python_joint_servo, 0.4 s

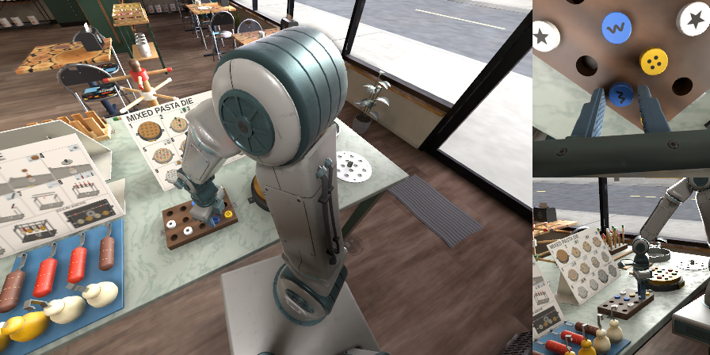R joints -35 12 1 134 0 35 -18, 336 201 45, -1 0 -100, 81 -59 -1, 34. Torso joints 441. Camera -3 127 627, 61 -19 -77, -30 -95 0
arm.servo_j([-0.611, 0.201, 0.016, 2.340, 0.005, 0.604, -0.313])
arm.gripper.move(0.034)
torso.move(0.441)

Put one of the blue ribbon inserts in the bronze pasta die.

arm.servo_j([-0.612, 0.207, 0.015, 2.341, 0.005, 0.595, -0.310])
